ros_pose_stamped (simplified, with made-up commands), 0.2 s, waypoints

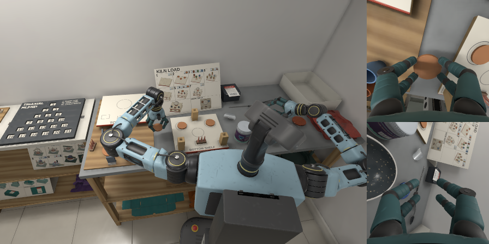R 563 -230 185, 57 65 -50, 33 37 87, 32, tips 18 -24 131, 19 24 131, -19 25 131, -19 -24 131. L 436 394 87, -1 1 -100, 50 -87 -1, 39, tips 18 27 131, 19 -29 131, -19 -29 131, -19 27 131. Base. Camera -321 182 918, 70 6 -72, 11 -99 2
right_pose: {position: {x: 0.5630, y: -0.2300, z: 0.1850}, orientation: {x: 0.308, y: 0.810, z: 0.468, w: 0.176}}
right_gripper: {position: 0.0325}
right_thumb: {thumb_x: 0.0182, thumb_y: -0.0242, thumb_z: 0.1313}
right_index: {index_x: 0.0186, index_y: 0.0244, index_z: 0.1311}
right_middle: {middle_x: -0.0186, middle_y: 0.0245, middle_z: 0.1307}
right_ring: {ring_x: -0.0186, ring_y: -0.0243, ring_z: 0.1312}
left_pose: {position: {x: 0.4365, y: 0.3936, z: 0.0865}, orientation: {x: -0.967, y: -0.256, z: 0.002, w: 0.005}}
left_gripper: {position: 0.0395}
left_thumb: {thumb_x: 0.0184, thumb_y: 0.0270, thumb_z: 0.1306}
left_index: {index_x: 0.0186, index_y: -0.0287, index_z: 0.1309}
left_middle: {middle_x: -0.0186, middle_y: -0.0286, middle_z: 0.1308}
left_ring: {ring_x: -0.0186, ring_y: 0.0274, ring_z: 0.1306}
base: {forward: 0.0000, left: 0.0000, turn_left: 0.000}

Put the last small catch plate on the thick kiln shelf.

right_pose: {position: {x: 0.5629, y: -0.2301, z: 0.1850}, orientation: {x: 0.307, y: 0.810, z: 0.468, w: 0.177}}
right_gripper: {position: 0.0320}
right_index: {index_x: 0.0186, index_y: 0.0244, index_z: 0.1312}
right_middle: {middle_x: -0.0186, middle_y: 0.0253, middle_z: 0.1309}
right_ring: {ring_x: -0.0186, ring_y: -0.0244, ring_z: 0.1312}
left_pose: {position: {x: 0.4481, y: 0.3315, z: 0.0850}, orientation: {x: -0.982, y: -0.188, z: -0.001, w: 0.001}}
left_gripper: {position: 0.0246}
left_thumb: {thumb_x: 0.0182, thumb_y: 0.0197, thumb_z: 0.1290}
left_index: {index_x: 0.0186, index_y: -0.0159, index_z: 0.1283}
left_middle: {middle_x: -0.0186, middle_y: -0.0168, middle_z: 0.1283}
left_ring: {ring_x: -0.0186, ring_y: 0.0147, ring_z: 0.1278}
base: {forward: -0.0001, left: 0.0001, turn_left: 0.000}
